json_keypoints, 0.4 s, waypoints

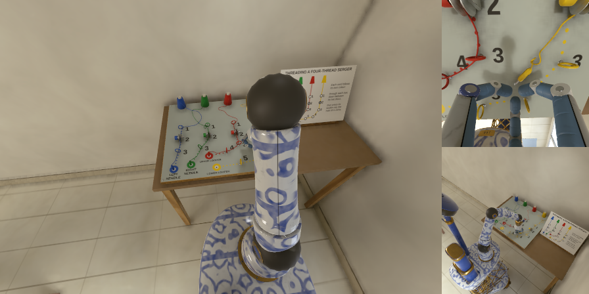R 475 -72 813, 3 -2 -100, -50 -87 0, 13, tips 0 -14 132, 13 7 132, -13 7 133. Base. Head -6 51. Camera 15 143 1426, 62 -7 -78, -11 -99 0
{"arm": {"points": [471.0, -69.2, 932.8, 482.9, -57.4, 812.8, 466.4, -85.9, 812.9], "thumb": [0.0, -14.3, 132.2], "index": [12.8, 6.8, 132.4], "middle": [-12.7, 7.2, 133.1]}, "base": [0.0, 0.0, 0.000], "head": [-0.113, 0.897]}

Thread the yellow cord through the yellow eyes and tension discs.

{"arm": {"points": [468.2, -65.4, 930.2, 486.5, -60.4, 810.6, 459.8, -79.2, 810.1], "thumb": [0.0, -14.9, 132.3], "index": [12.9, 6.8, 132.3], "middle": [-12.6, 7.2, 133.1]}, "base": [-0.1, 0.1, 0.000], "head": [-0.111, 0.897]}
